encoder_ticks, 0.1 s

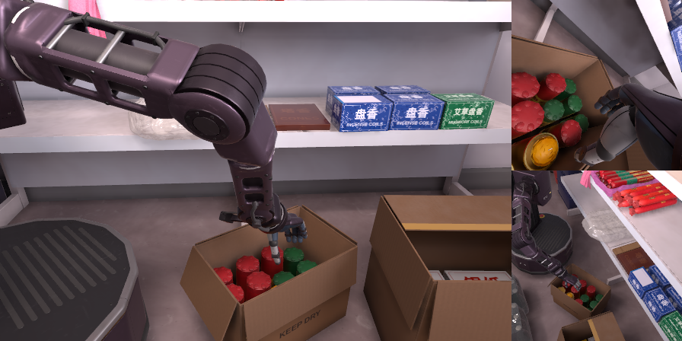R joints 76 64 -135 90 161 21 -71, 450 -363 275, 9 -15 -98, 97 25 5, 63, tips 12 2 104, 17 77 105, 3 77 105, -10 78 102, -23 79 90. Torso joints 217. Camera -45 -713 765, 67 59 -45, 66 -75 0
2913,2771,511,3077,3878,2292,1241,63,12,2,104,17,77,105,3,77,105,-10,78,102,-23,79,90,217

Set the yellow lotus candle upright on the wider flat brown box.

2821,2769,586,3029,3768,2264,1294,63,12,1,104,17,77,105,4,77,105,-10,78,102,-23,79,90,217
